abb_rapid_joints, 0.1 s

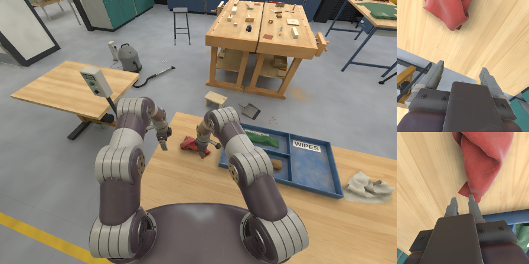R joints -20 69 6 77 -1 28 -53, 504 -28 862, 1 0 -100, 96 -28 1, 28. L joints 1 55 18 72 1 36 -91, 538 192 927, 0 -1 -100, -100 -1 0, 88. Torso joints 821. Base. Head 0 52. Camera 19 1 1690, 61 0 -79, 0 -100 0
T_ROB_R: MoveAbsJ [-20.1,69.2,5.5,77.1,-0.5,27.8,-53.1], vmax, fine, tool0;
T_ROB_R: g_MoveTo 27.7;
T_ROB_L: MoveAbsJ [0.5,54.6,17.5,72.4,0.9,35.6,-90.9], vmax, fine, tool0;
T_ROB_L: g_MoveTo 87.9;
Set_torso [820.7];
Set_base [0.0,0.0,0.0];
Set_head [0.0,52.1];

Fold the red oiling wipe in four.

T_ROB_R: MoveAbsJ [-20.2,72.4,5.8,74.7,-0.5,26.8,-52.9], vmax, fine, tool0;
